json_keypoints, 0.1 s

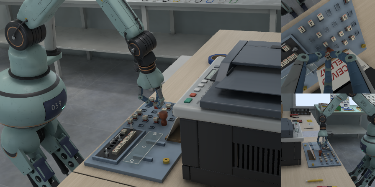R 492 38 112, 2 22 -97, 89 45 12, 17, tips 0 -17 146, 13 7 146, -15 9 146. Base. Camera 1126 -1231 811, -44 80 -42, 89 44 -9
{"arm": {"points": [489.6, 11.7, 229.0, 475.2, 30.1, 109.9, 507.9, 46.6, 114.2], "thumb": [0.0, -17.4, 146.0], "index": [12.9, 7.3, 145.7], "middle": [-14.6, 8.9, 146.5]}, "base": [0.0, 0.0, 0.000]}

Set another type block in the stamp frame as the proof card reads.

{"arm": {"points": [463.4, -29.0, 223.1, 454.9, -7.5, 104.9, 474.3, 2.3, 107.3], "thumb": [0.0, -13.2, 144.1], "index": [9.4, 4.3, 143.7], "middle": [-8.2, 4.8, 143.2]}, "base": [-0.1, 0.2, 0.000]}
